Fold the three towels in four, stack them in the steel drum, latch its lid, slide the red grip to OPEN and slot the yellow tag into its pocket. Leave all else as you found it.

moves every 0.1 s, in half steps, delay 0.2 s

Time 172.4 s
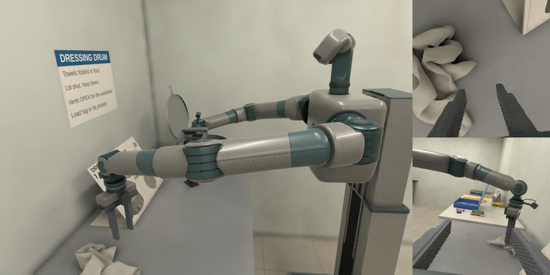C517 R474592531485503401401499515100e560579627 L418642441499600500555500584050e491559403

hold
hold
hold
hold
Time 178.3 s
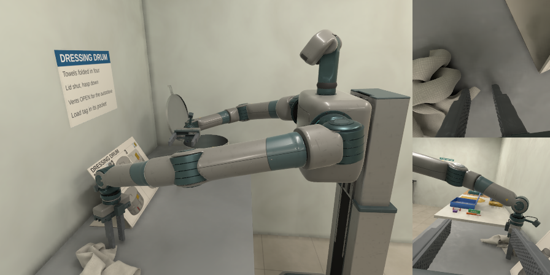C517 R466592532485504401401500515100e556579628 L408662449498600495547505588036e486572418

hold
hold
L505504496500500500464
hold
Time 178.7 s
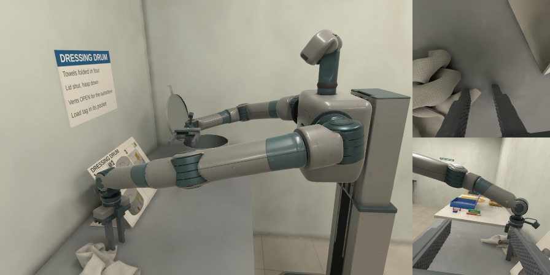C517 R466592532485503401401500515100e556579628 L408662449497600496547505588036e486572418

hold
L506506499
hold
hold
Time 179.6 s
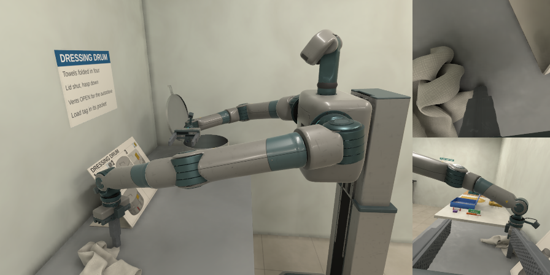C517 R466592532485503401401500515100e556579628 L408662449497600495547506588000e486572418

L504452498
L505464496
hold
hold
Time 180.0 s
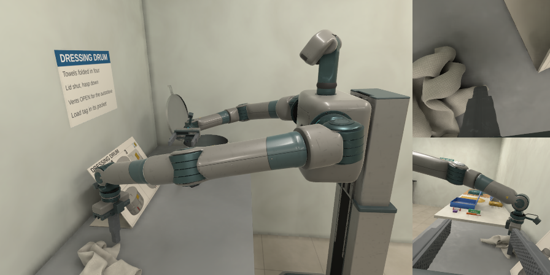C517 R466592532485503401401500515100e556579628 L408655449497600495547505588000e485567415

hold
hold
hold
L507500497500490500521
L511502495500480500500
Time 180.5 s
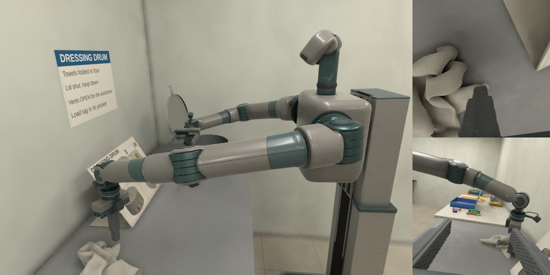C517 R466592532485503401401500515100e556579628 L409655449497600495547505588000e485567415

L513506492500474500500
L514508490502472501500
L512516493
L508526496
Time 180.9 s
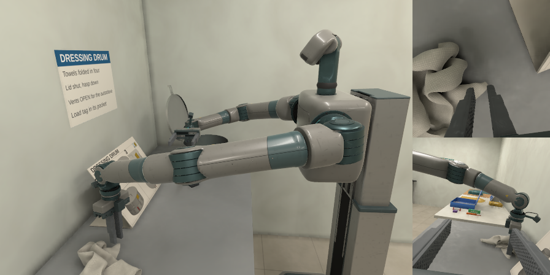C517 R466592532485503401401500515100e556579628 L410656449498600495538505592021e485567413

L506532499501496498500
L503534499
L504524498
hold
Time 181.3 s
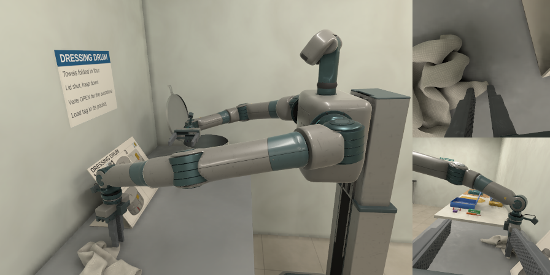C517 R466592532485504401401500515100e556579628 L411660448498600496531505595021e486571414

hold
L504506498
hold
hold
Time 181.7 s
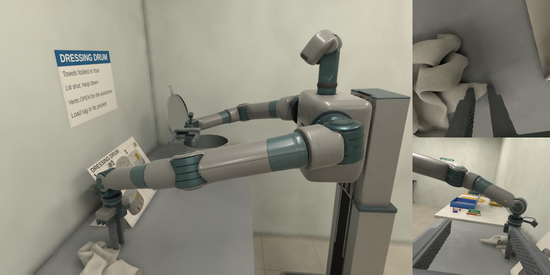C517 R466592532485503401401500515100e556579628 L410662448498600496531504595021e486571415

hold
L505506496500500500490
L505506496500500500490
L505506496500500500492
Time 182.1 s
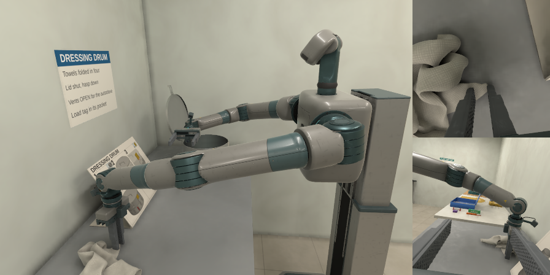C517 R466592532485503401401500515100e556579628 L410662448498600496531504595021e486571415

L504506498500502500494
hold
hold
hold
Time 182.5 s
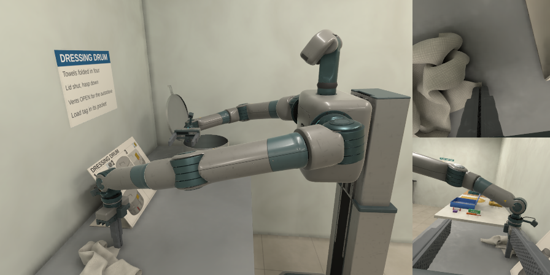C517 R466592532485503401401500515100e556579628 L410662448498600496531504595001e486571415

hold
L507506497
hold
hold
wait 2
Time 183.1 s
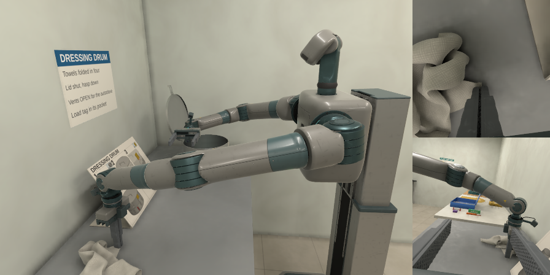C517 R466592532485503401401500515100e556579628 L410662448498600496532505595001e486571414

hold
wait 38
L507472497
L507438497
L511400498500506500500
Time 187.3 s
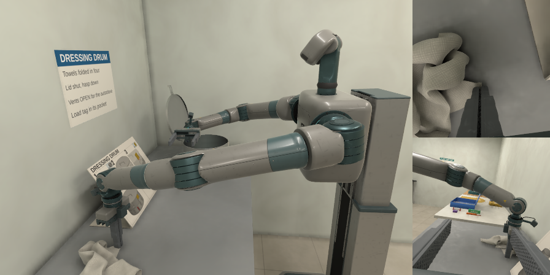C517 R466592532485503401401500515100e556579628 L410661448498600496532505595001e486571414

L517376497500512500500
L524368497500520500500
R501498498 L527364496501524498500e503416466
L529366496501524498500
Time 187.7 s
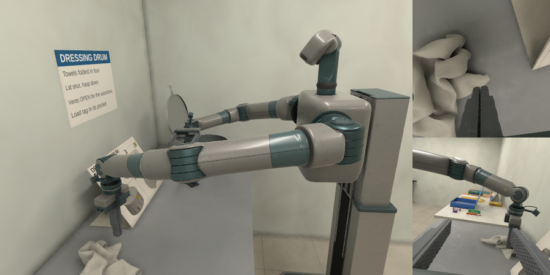C517 R466592532485503401401500515100e556579628 L412643448497600496537505593001e485559406

R498498499 L529364496499524497500
R499498497 L529366496499524497500
L528364497499526497500
R499498497 L528366497501526498500
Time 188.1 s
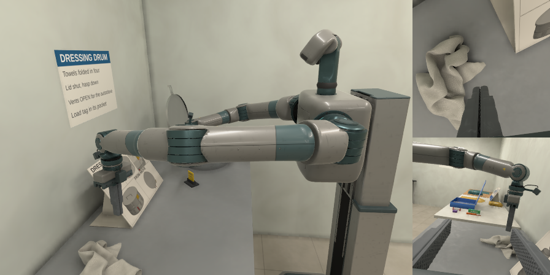C517 R466592532485503401401500515100e556579628 L417621448497600496550505587001e487544399

L528364497501524498500
L529366496501524498500
R501498498 L529364496501524498500
R501498498 L529366496501526498500
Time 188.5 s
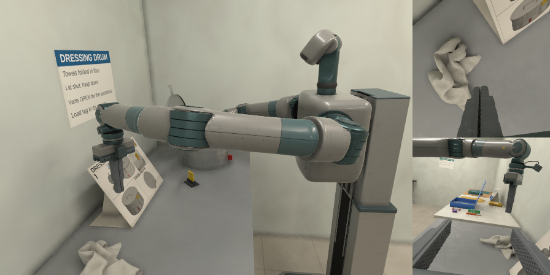C517 R465592532485503401401500515100e555579627 L420601448497600497561504579001e489535397

L528366497499526497500
R499498497 L530366498499526497500
L532366502499526497500
L537368506500530500500
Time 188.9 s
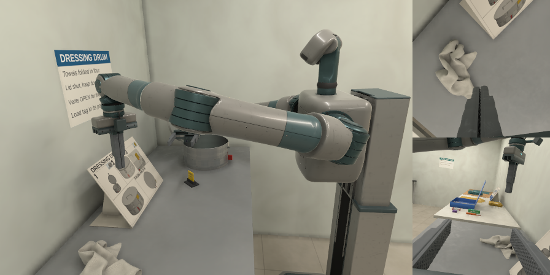C517 R465592532485503401401500515100e555579627 L425576447498600498573503568001e493522396

R501498498 L542370513500534500500
L553378526501540498500e524436533
R501498498 L558390539501546498500e528428538
R500498500 L563410547501550498500e527436535
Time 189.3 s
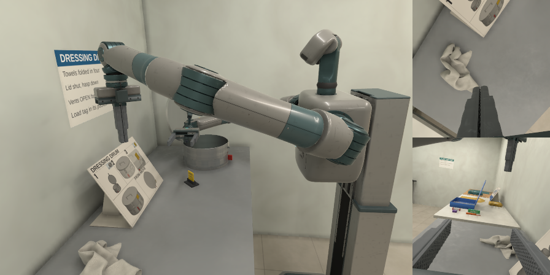C517 R465592532485503401401500515100e555579627 L431554450498600498585503553001e497511399

L564430555501550498500e525444534
L565450558499548497500e522456532
L563462561501548498500e516466530
L563470561501548498500
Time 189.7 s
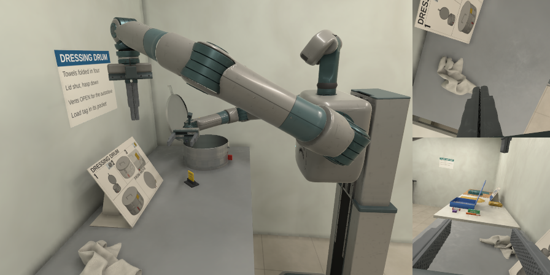C517 R465592532485503401401500515100e555579627 L442541458498600499596502527001e502501403

L563474561501546498500
L563476561501546498500e511476531
L559478559501544498500e514472533
L543484541501532498500e511478527
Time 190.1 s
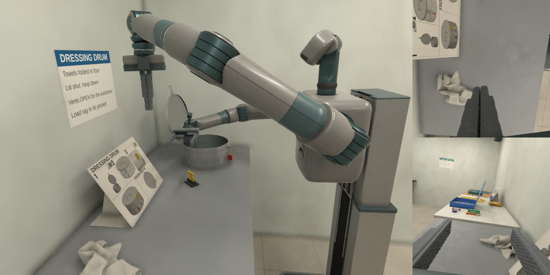C517 R465592532485503401401500515100e555579627 L452537469499600500600501500001e504496407

L524490521
L509496504
R501498496
hold
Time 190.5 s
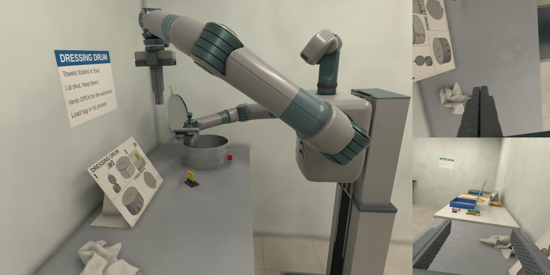C517 R465592532485503401401500515100e555579627 L457535475499600500599501486001e506493409

hold
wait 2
R502498497
hold
hold
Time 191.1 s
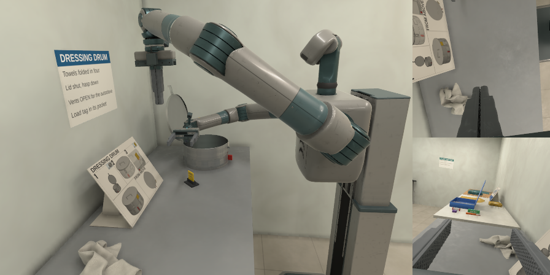C517 R465592532485503401401500515100e555579627 L457535475500600500599500486001e506493409

L487540487500482500526
R502496497 L471580478500464500500
L458616469500450500500
L453624469500446500500
L455626467502444501500
